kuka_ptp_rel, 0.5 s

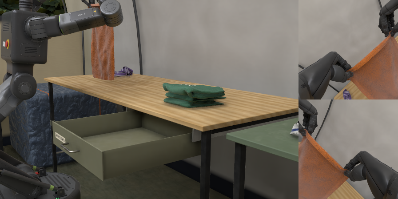R joints 106 32 -43 117 61 -101 53, 450 -86 1258, 48 16 -86, 82 27 50, 0, tips 15 39 125, 21 52 126, 5 53 126, -13 47 122, -28 48 110. L joints 145 52 -91 119 80 -68 59, 448 129 1259, 48 -14 -87, -83 26 -50, 0, tips 16 -36 125, 21 -50 126, 4 -50 126, -13 -47 122, -27 -49 109. Torso joints 234. Base. Camera -422 -1820 1062, 54 82 -18, 84 -55 0

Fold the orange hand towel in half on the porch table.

R: PTP_REL {A1 0.19, A2 -0.43, A3 -0.28, A4 -0.19, A5 -0.20, A6 -0.11, A7 0.13}
L: PTP_REL {A1 -0.13, A2 0.49, A3 -0.02, A4 0.02, A5 0.04, A6 0.20, A7 -0.37}
SET_base({forward -1.5, left -73.7, turn_left 0.13})
